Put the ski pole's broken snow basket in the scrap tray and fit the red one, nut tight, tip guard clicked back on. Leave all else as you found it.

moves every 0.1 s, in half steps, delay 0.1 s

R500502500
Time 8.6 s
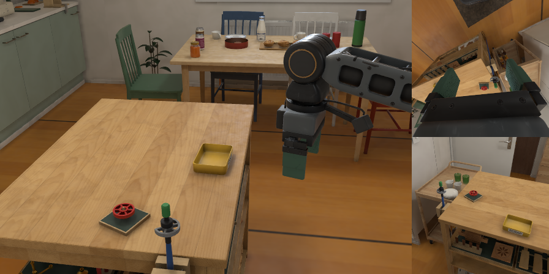C526 R544598418501600499455500411094e612571372

B501500498
B504500491
R500504500 B509500481
B514500470
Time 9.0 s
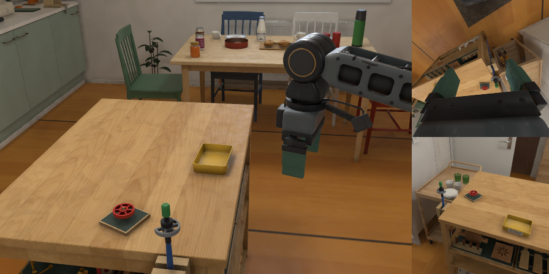C526 R543598421501600499453500412094e610571374

R500504502 B519499461
B523499452
B526499446
B530498439
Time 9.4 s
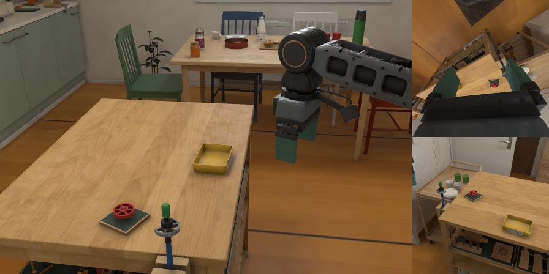C526 R545598439501600499440500420094e605571381

B533498431
R502504502 B536497426
B538497423
R502502500 B540497420
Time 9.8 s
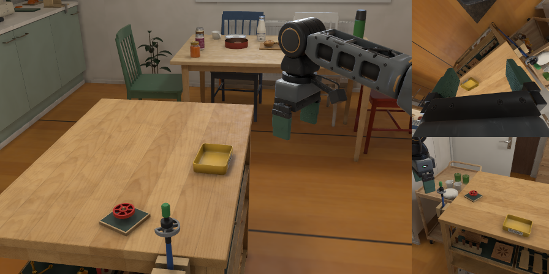C526 R552598465500600499424500435094e598571395

B541497417
B542497415
R502502500 B542496414
B541496415
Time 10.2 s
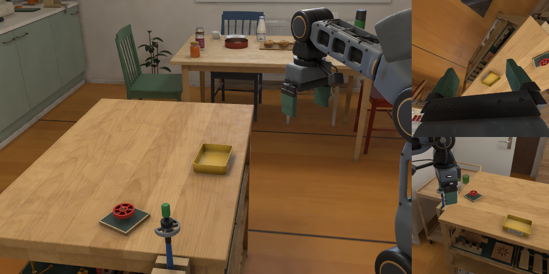C526 R563598488500600499412500453094e593571412

B540497418
B539497424
B537497426
B534497430
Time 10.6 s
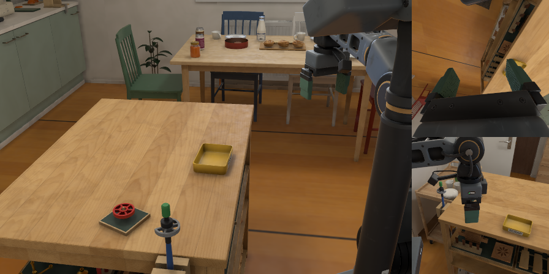C526 R581598511500600499403500474094e592571429

B530498439
B527498445
B524498452
R498502498 B520499460
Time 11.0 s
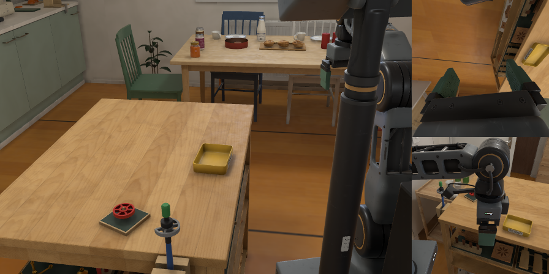C526 R599598524500600499400500492094e595571441

B515499471
B510499479
B506499485
R496502498
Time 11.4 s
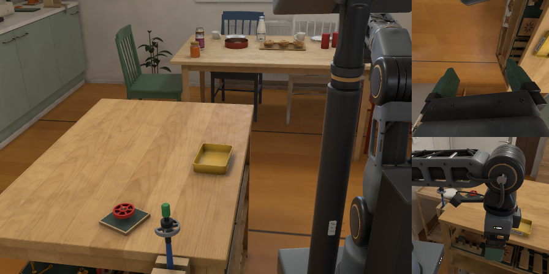C526 R604598528500600499400500497094e596571446

hold
hold
hold
hold
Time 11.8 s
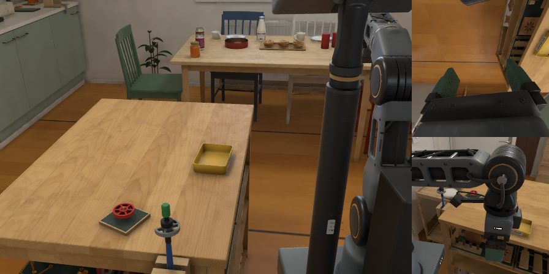C526 R604598528500600499400500498094e596571446

R483506487 B500500500
R463510474
R440516455
R423520444
